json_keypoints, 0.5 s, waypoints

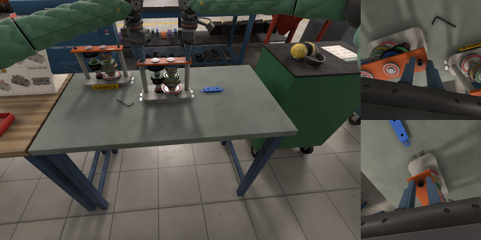R 885 -116 214, 0 0 -100, -98 22 0, 23. L 886 98 215, 0 0 -100, 50 86 0, 23. Base. Head -6 45. Camera 147 -8 576, 69 -7 -72, -10 -100 0
{"right": {"points": [885.1, -116.2, 333.6, 905.8, -120.5, 213.6, 864.1, -111.2, 213.7]}, "left": {"points": [886.5, 97.9, 334.5, 897.3, 116.6, 214.5, 875.5, 79.0, 214.5]}, "base": [0.0, 0.0, 0.000], "head": [-0.097, 0.793]}

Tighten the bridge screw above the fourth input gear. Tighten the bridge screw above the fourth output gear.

{"right": {"points": [884.1, -115.7, 334.1, 903.3, -105.4, 214.2, 865.6, -125.4, 214.0]}, "left": {"points": [887.2, 98.5, 334.5, 882.7, 119.6, 214.5, 890.9, 76.9, 214.5]}}
